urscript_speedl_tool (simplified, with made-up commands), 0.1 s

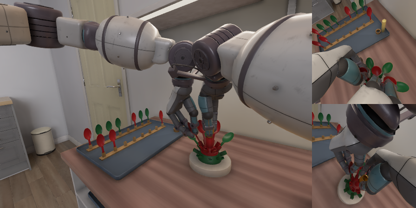R 156 193 451, 0 100 0, 37 0 93, 17, tips 20 38 152, 33 75 154, 8 76 153. L 113 216 486, 42 88 -22, 66 -46 -60, 0, tips 25 -55 150, 33 -69 156, 11 -65 154. Base. Camera 323, -2 23 97, 100 7 0

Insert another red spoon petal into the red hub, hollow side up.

right: speedl(in_tool([0.000, 0.000, 0.000, 0.00, 0.00, 0.00]), a=5)
right: rq_move(250)
right: set_thumb([0.000, 0.000, 0.000])
right: set_index([0.000, 0.000, 0.000])
right: set_middle([0.000, 0.000, 0.000])
left: speedl(in_tool([0.000, 0.000, 0.000, 0.00, 0.00, 0.00]), a=5)
left: rq_move(255)
left: set_thumb([0.000, 0.000, 0.000])
left: set_index([0.000, 0.000, 0.000])
left: set_middle([0.000, 0.000, 0.000])
set_base([0.000, 0.000, 0.00])
